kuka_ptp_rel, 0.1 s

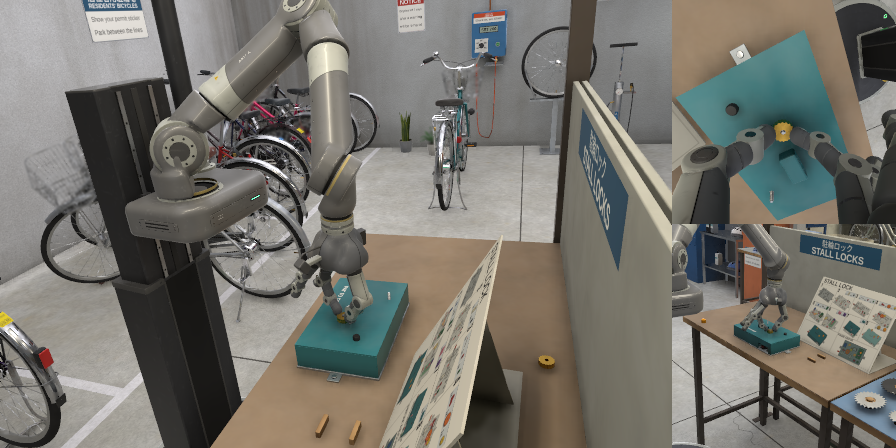R joints -43 50 -60 127 48 58 124, 457 -54 84, -6 2 -100, -94 35 7, 15, tips 0 -22 175, 30 112 167, 0 17 177, -30 111 168. Torso joints 851. Base. Camera 874 -759 599, -47 80 -38, 88 47 -10

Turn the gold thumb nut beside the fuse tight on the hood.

PTP_REL {A1 0.05, A2 -0.51, A3 0.23, A4 0.12, A5 -0.27, A6 -0.67, A7 -1.55}
GRIP(11.4)
SET_thumb({thumb_x 0.0, thumb_y -2.4, thumb_z 1.2})
SET_middle({middle_x 0.0, middle_y 2.0, middle_z 1.0})
SET_ring({ring_x 0.0, ring_y -3.4, ring_z 3.4})
